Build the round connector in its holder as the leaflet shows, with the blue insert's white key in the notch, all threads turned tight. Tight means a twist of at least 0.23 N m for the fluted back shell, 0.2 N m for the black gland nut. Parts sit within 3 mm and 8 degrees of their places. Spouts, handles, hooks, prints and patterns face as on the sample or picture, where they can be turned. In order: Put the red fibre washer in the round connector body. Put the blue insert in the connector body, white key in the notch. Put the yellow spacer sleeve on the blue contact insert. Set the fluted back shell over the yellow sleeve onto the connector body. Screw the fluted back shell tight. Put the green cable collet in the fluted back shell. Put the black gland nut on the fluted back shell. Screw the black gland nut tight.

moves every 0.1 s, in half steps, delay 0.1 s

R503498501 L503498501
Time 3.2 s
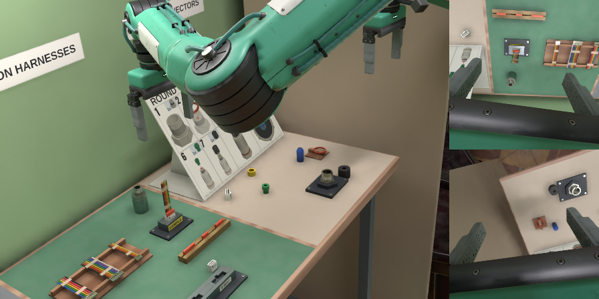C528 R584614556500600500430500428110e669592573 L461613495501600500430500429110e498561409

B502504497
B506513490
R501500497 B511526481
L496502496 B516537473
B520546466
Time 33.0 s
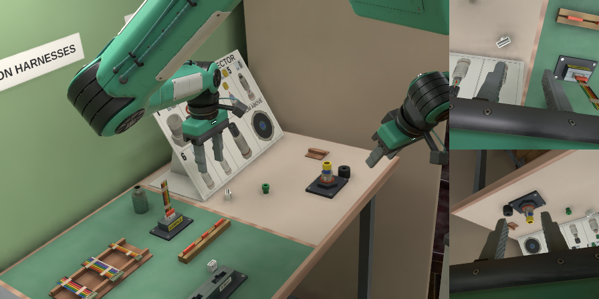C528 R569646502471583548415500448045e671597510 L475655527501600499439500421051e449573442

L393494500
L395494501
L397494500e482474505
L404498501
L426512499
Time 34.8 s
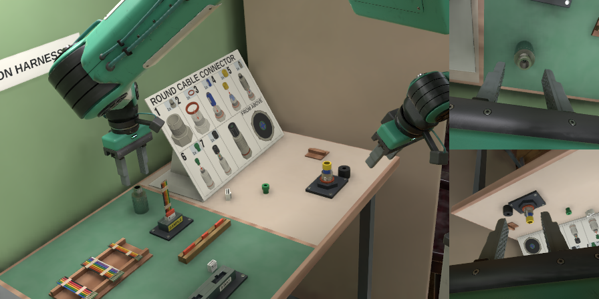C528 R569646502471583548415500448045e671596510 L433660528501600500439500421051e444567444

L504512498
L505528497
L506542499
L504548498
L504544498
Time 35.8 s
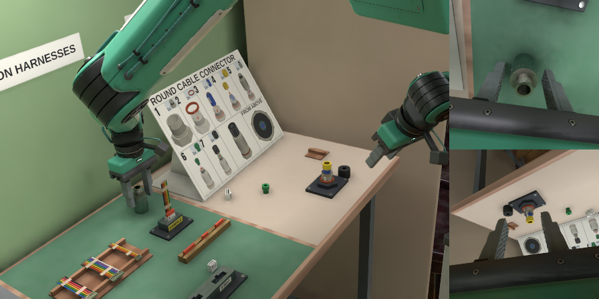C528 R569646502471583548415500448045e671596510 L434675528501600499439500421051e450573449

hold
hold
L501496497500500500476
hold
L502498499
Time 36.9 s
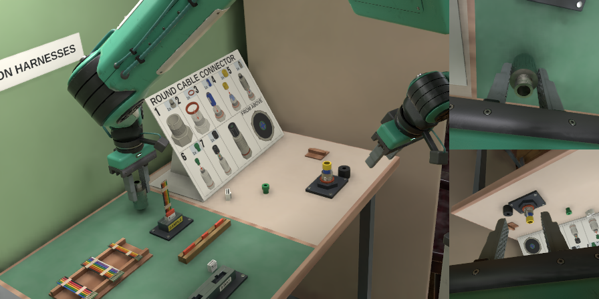C528 R569646502471583548415500448045e671596510 L434670528500600500440500420034e449572447

L534428496499482498500
L558442495499476498500
L582462494500474500500
L599478492500474500500
L608488492499474498500
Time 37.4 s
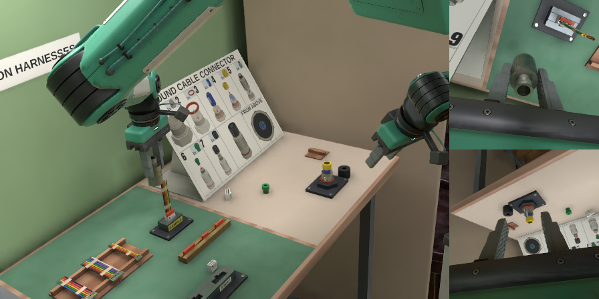C528 R569646502471583548415500448045e671596510 L448655527500600500458500409034e444568440

L609490494499474498500
L610490496500474500500e522526504
L611488498500474500500e525528510
L611488502500474500500e532532515
L610488505500474500500e539536520
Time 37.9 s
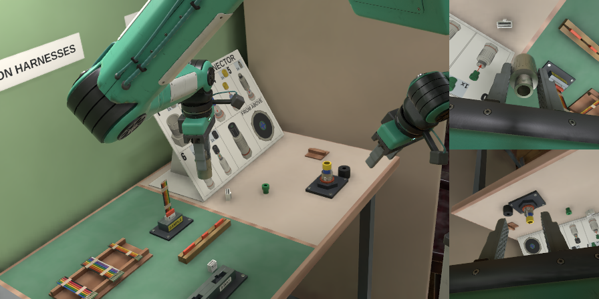C528 R569646502471583548415500448045e671597510 L478653526500600500481500402034e450575439

L611490507499474498500e544538525
L610490509499474498500e550540528
L609490512500474500500e556540532
L607488517500474500500e560538535
L608488519500474500500e565536539
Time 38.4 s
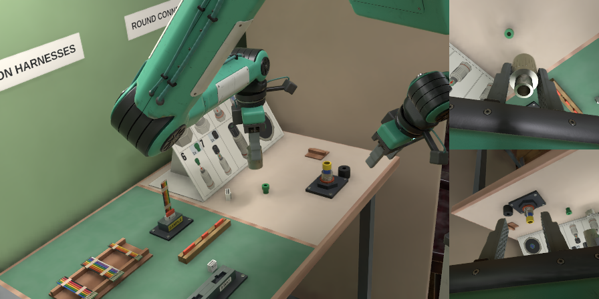C528 R569646502471583548415500448045e671597510 L507650528500600499506499400034e463586446

L607488522500474500500e570534541
L606488523500474500500e574532541
L604490524500474500500e577528542
L595496524502474499500e575524538
L584502520502474499500e571520529
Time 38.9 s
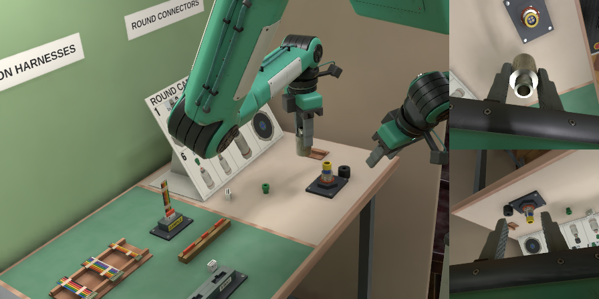C528 R569646502471583548415500448045e671597510 L536648535501600499531499405034e483595457

L560520512500474500500e559516515
L535534507500474500500e545512504
L514534502502480499500
L504524498502486499500
L498512496
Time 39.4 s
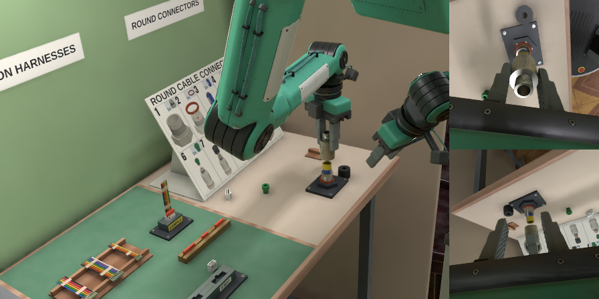C528 R569646502470583548415500448045e671596510 L548655538501600499552499414034e497599460

L498502496500498500500
hold
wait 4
L498498496
hold
hold
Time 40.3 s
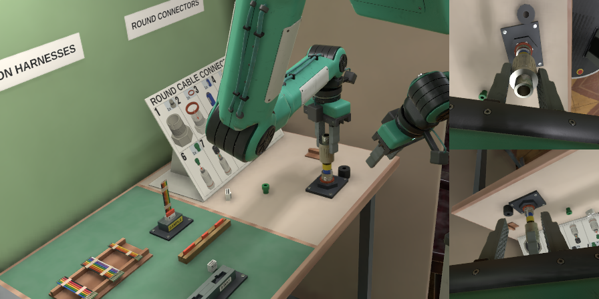C528 R569646502470583548415500448045e671596510 L548656538501600499553499415034e498600459

hold
L502506499
L502514499
L502516499
L501516497
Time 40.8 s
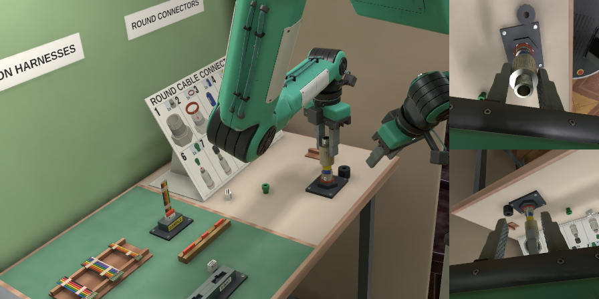C528 R569646502470583548415500448045e671596510 L548658538501600499553499415034e498600459

L501514497
L499510498
L499508498501510502500
L499508498501522502500
L500508500500526500500e484492513
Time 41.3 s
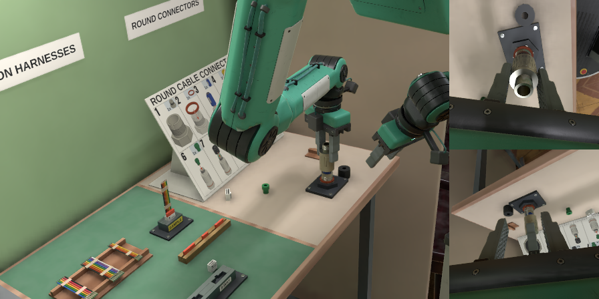C528 R569646502470583548415500448045e671596510 L548662538500600500549500413034e499600459

L499506498499526498500e482492513
L499504498500524500500
L501504497500516500500
L501502497500496500500
L501500497500474500500
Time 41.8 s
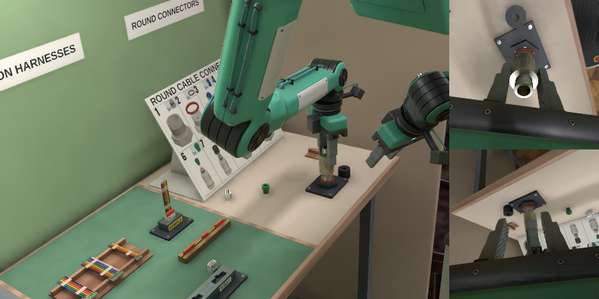C528 R569646502470583548415500448045e671597510 L548664538500600499531499405034e496598462

L501500497500466500500
L499500498500464500500
L499500498500464500500
L499500498501464502500e541514475
L499500498501468502500e553518471
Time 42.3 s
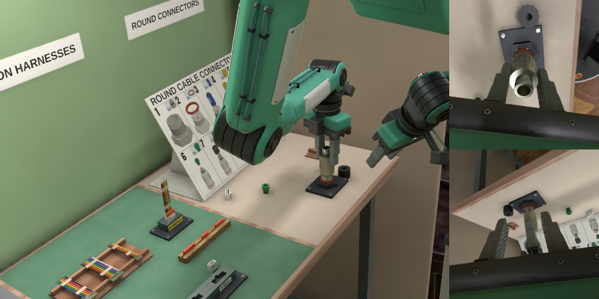C528 R569646502471583548415500448045e671597510 L548664538501600499560499420034e501601458

L501500497500474500500e550514475
L501500497500486500500e537508484
hold
Le512502496
hold
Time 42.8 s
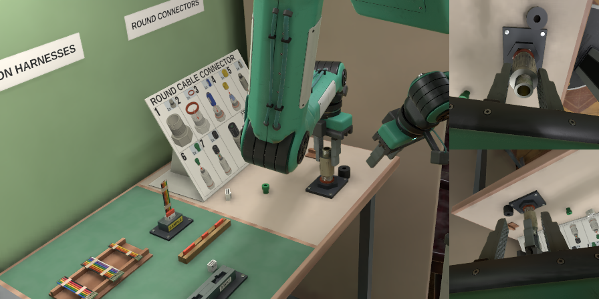C528 R569646502470583548415500448045e671596510 L548665538501600499572499430034e511604453

hold
L499498498
hold
L499504498
L499508498e515504495
L501508497e522504491
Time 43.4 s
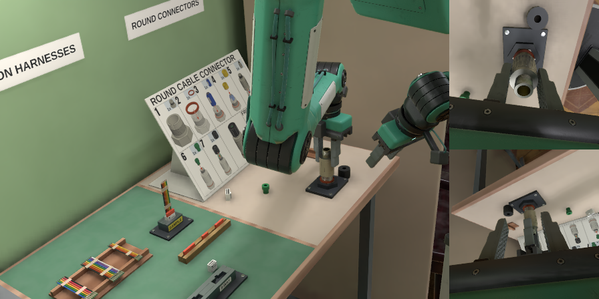C528 R569646502470583548415500448045e671596510 L548666538501600499572499430034e512604452

L501508497e521504492
L501506497
L501504497
hold
L500500496500506500500
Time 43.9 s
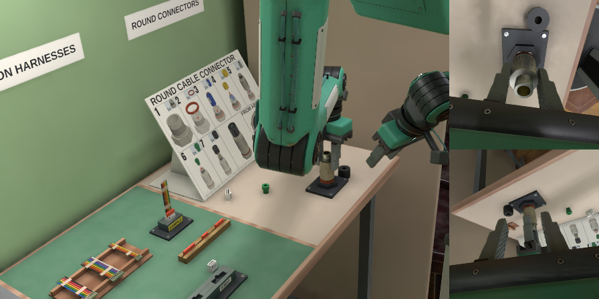C528 R569646502470583548415500448045e671597510 L548668538501600499572499430034e516605451

L500500496500544500500
L501500497500584500500e446488523
L501500497500600500500
L498500496499604498500
L500500496499604498500e441480534
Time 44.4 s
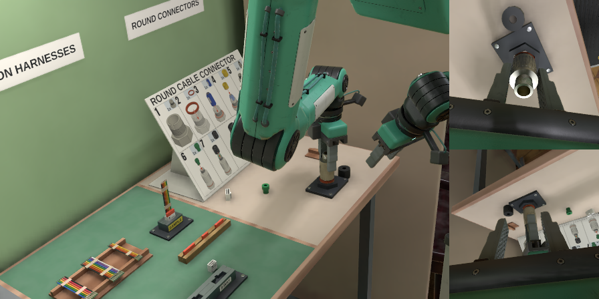C528 R569646502470583548415500448045e671596510 L548668538500600500517500402034e508603455

L500500496500604500500
L500500496500604500500
L499500498500604500500e453472540
L499500498500604500500
L499498498500604500500
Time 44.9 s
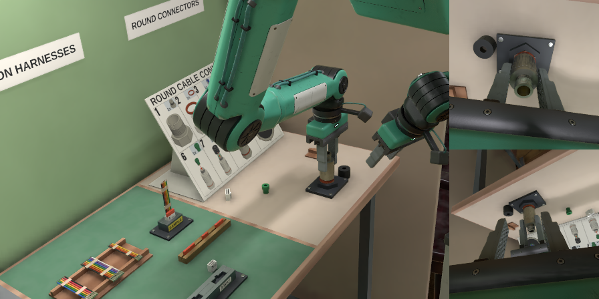C528 R569646502470583548415500448045e671597510 L548668538500600500427500432034e493596464

L499498498500604500500e463468541
L499498498500604500500
L499498498500604500500
L499498498500604500500e474464542
L499498498500604500500
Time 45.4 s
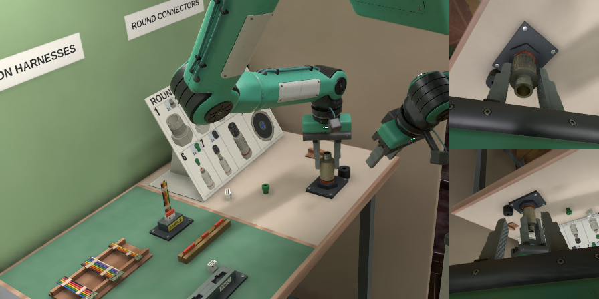C528 R569646502470583548415500448045e671597510 L547668537500600499403501525034e483588475

L499498498500604500500
L499498498502604499500e485462541
L499498498502604499500
L502498499500604500500
L502498499501602502500
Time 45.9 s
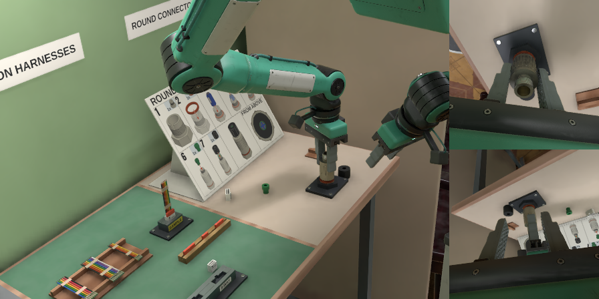C528 R569646502471583548415500448045e671596510 L547668537501600499468501595034e478578486

L502498499502604499500e494462541
L502498499502604499500
L502498499502604499500
L502498499502604499500
L502498499500604500500
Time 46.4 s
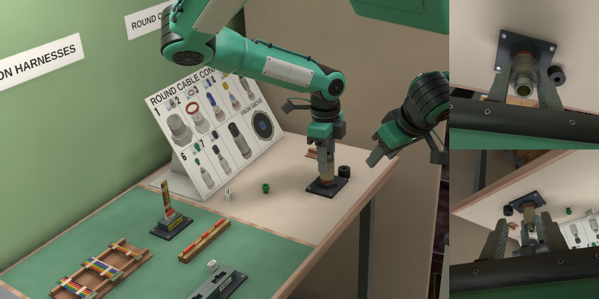C528 R569646502471583548415500448045e671597510 L547668538501600499562500579034e477568497

L502498499500604500500e510460538
L502496499502604499500
L502496499502604499500
L502496499502604499500e505484515
L502496499502604499500
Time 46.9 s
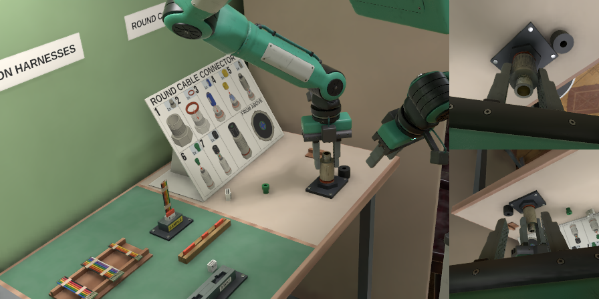C528 R569646502471583548415500448045e671596510 L547668538500600499600500491034e480558506

L502498499502604499500
L502498499502600499500
L502496499502580499500
L502498499502556499510
L502498499502530499500
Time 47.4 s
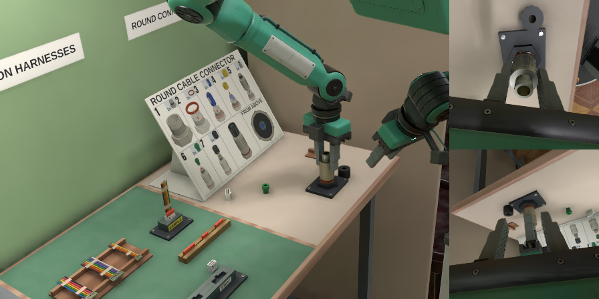C528 R569646502470583548415500448045e671597510 L548668538501600499558499418036e483552511

hold
hold
L499498498500500500500
hold
L499498498
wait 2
L501500497500454500500
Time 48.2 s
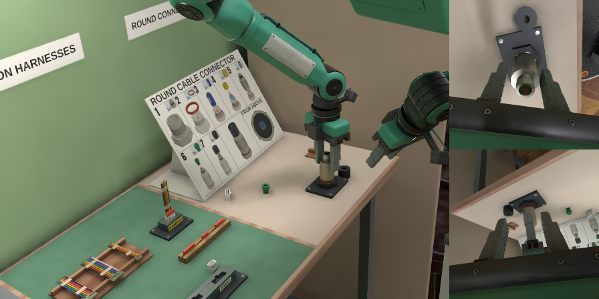C528 R569646502470583548415500448045e671597510 L548668538501600499550499414044e484551512

L500500496498410501500
L498500496498396501500
L499498498500394500500
L498498496500394500500
L499500498500396500500e489532470
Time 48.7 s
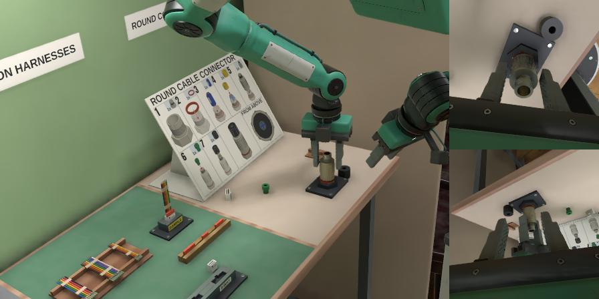C528 R569646502470583548415500448045e671597510 L548668538501600499596499470044e480558506

L499500498500394500500
L501500497498394501500
L501500497498394501500
L499498498500394500500
L498498496500396500500e499532467
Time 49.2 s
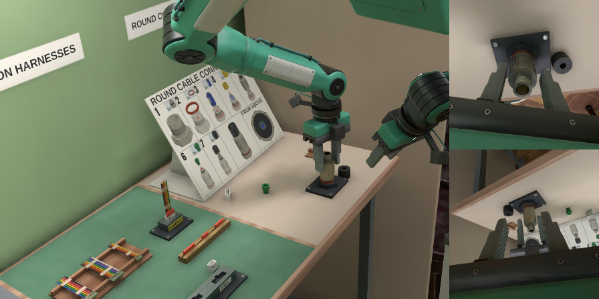C528 R569646502470583548415500448045e671597510 L548668538501600499576500565044e478569496

L500500496500396500500
L501500497498394501500
L501500497498394501500
L499498498501396502500
L499500498501396502500e513532464
